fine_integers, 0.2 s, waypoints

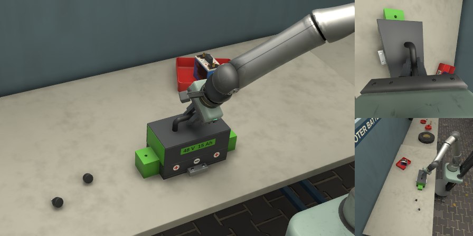R 472 313 990, 49 15 -86, 87 1 49, 15. Camera -519 916 1918, 68 -39 -63, -45 -89 6
47212,31301,99007,19333,20297,6646,1518

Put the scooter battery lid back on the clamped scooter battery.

47218,31302,99007,19334,20297,6645,4018
